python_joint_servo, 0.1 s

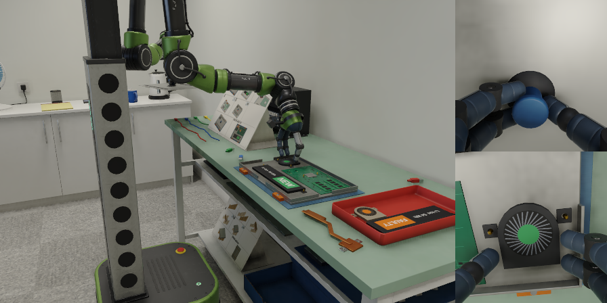R joints 10 -4 88 -39 -79 -94, 424 -350 41, 1 1 -100, 0 100 1, 53, tips 0 -37 145, 12 33 147, -12 33 147. L joints 48 -20 131 -28 -82 -136, 236 467 213, 0 0 -100, -8 100 0, 11, tips 0 16 144, 12 -13 145, -12 -12 145. Torso joints 773. Base. Camera -229 -1369 423, 37 88 -30, 92 -39 -1
right.servo_j([0.177, -0.074, 1.541, -0.686, -1.372, -1.634])
right.gripper.move(0.053)
right.move_thumb(0.000, -0.037, 0.145)
right.move_index(0.012, 0.033, 0.147)
right.move_middle(-0.012, 0.033, 0.147)
left.servo_j([0.831, -0.357, 2.291, -0.496, -1.435, -2.376])
left.gripper.move(0.011)
left.move_thumb(0.000, 0.016, 0.144)
left.move_index(0.012, -0.013, 0.145)
left.move_middle(-0.012, -0.012, 0.145)
torso.move(0.773)
base.move(0.000, 0.000, 0.000)

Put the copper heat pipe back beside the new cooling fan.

right.servo_j([0.229, -0.113, 1.702, -0.663, -1.409, -1.788])
right.gripper.move(0.050)
right.move_thumb(0.000, -0.034, 0.146)
right.move_index(0.012, 0.033, 0.146)
left.servo_j([0.831, -0.357, 2.293, -0.496, -1.436, -2.377])
left.gripper.move(0.000)
left.move_thumb(0.000, 0.002, 0.139)
left.move_index(0.012, 0.002, 0.139)
left.move_middle(-0.012, 0.001, 0.139)
